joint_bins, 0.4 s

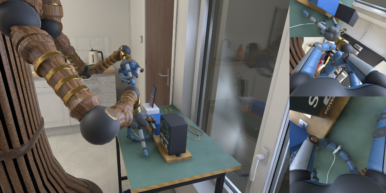R joints 54 53 -115 116 34 -86 -99, 536 -131 806, 21 -4 -98, -97 15 -21, 23, tips 0 -21 163, 144 0 160, 0 22 163, -145 0 158. L joints 70 42 -87 128 84 -76 -147, 518 34 1087, 3 -81 -59, 95 -17 28, 0, tips 0 -33 117, 22 1 179, 0 6 155, -22 0 179. Torso joints 431. Base. Camera 321 -972 1369, 24 91 -33, 97 -26 0

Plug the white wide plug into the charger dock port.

128 128 128 127 128 129 128 25 128 130 128 127 128 129 128 125 128 128 128 128 128 128 128 128 128 128 128 0 128 127 130 128 128 128 128 128 128 128 128 128 128 128 128 128
